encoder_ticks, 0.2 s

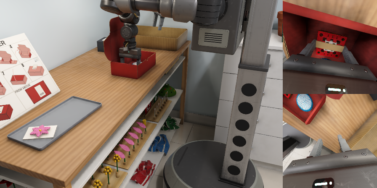R joints 122 34 -113 131 -71 5 -52, 457 -227 963, 21 0 -98, 81 -56 17, 50. L joints 95 4 -116 93 -64 4 90, 493 49 778, -1 0 -100, 100 2 -1, 83. Torso joints 661. Base. Camera -151 1227 1283, 40 -81 -44, -90 -44 -1
3434,2436,763,3540,1243,2104,1459,50,3126,2088,725,3105,1320,2092,3073,83,661,0,0,2048

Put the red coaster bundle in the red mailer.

3434,2436,763,3540,1243,2105,1459,50,3126,2088,725,3104,1320,2093,3072,95,661,0,0,2048
